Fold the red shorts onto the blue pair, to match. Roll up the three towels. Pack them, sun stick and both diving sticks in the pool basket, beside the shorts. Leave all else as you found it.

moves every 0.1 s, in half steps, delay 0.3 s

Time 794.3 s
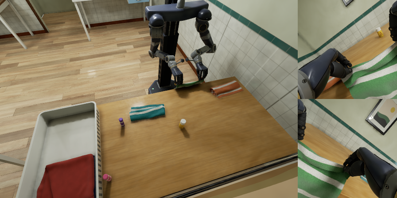C553 R565713448523581447522442421000t515539625i521553626m503552627r487547622l472549610e508712559 L609713460507582443479557579000t517464625i522448626m504450626r488453622l472451609e656703565

R510518463 L508518463
R508516463496500501500 L508516463496500501500
R508512463 L510512463
R510510463498500498500 L512508463498500498500
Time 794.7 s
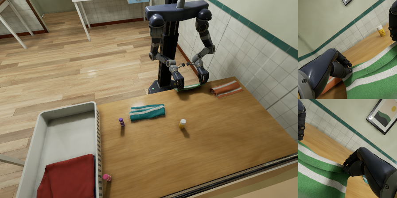C553 R567717440524581446521441422000t515539625i521553626m503552627r487547622l472549610e509715551 L612717452508581441479559578000t517464625i522448626m504450626r488453622l472451609e653705562

R510508461 L510506461
R510506461 L510506461
R510504461 L510506461
R510504461 L512504461
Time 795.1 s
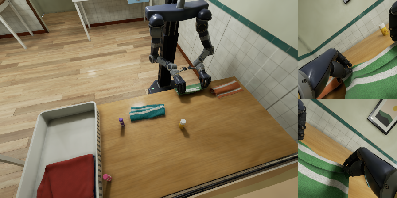C553 R570720431524580444521440423000t515539625i521553626m503552627r487547622l472549610e509716542 L614720443508580440479560577000t517464625i522448626m504450626r488453622l472451609e650707558

R510504461 L512502461
R510502461 L510502461
R510500461 L510500461
R510500461 L510500463
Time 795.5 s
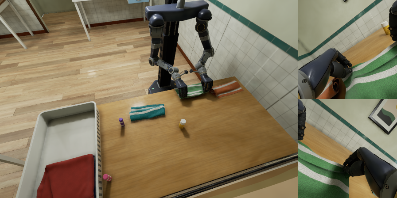C553 R572721421524580444521440423000t515539625i521553626m503552627r487547622l472549610e509716531 L617721434508580440479560577000t517464625i522448626m504450626r488453622l472451609e650706551

R508500463 L510500463
R508498463 L510498463
R508498463 L510496463e508482463
R510498463 L509498465e508482463
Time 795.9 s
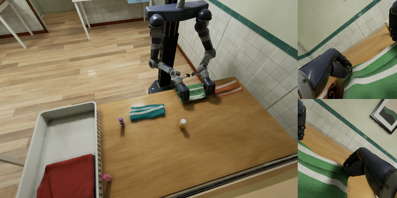C553 R574722412524580444521440423000t515539625i521553626m503552627r487547622l472549610e509715521 L619722425508580440479560577000t517464625i522448626m504450626r488453622l472451609e651704543

R508500463 L509498465e505484464
R509500465 L509498465e501484467
R509498465 L511498465e501482467
R509498465 L511500465
